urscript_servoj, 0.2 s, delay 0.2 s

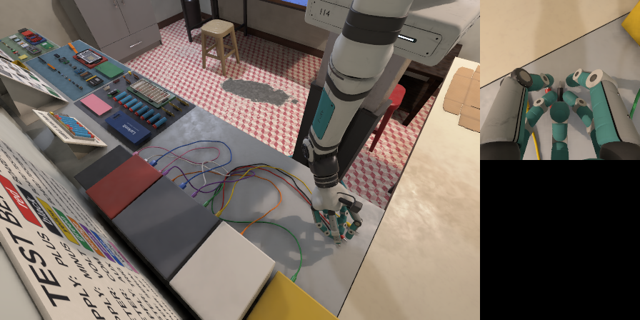R joints -23 77 115 -37 -52 133, 405 274 38, 25 62 -74, 31 -78 -55, 26, tips 0 -29 147, 27 -9 146, 7 10 147, 12 -17 93, -11 -4 146. Torso joints 940. Base. Camera 733 250 669, -40 -45 -80, -72 70 -3
servoj([-0.3947, 1.3458, 2.0153, -0.6520, -0.9043, 2.3216])
rq_move(214)
set_thumb([0.000, -0.029, 0.147])
set_index([0.027, -0.009, 0.146])
set_middle([0.007, 0.010, 0.147])
set_ring([0.012, -0.017, 0.093])
set_little([-0.011, -0.004, 0.146])
set_torso([0.940])
set_base([0.000, 0.000, 0.0000])

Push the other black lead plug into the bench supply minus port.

servoj([-0.4441, 1.3564, 1.9612, -0.5986, -0.8118, 2.3657])
set_middle([0.007, 0.010, 0.146])
set_little([-0.012, -0.004, 0.146])
set_base([0.000, 0.000, -0.0003])
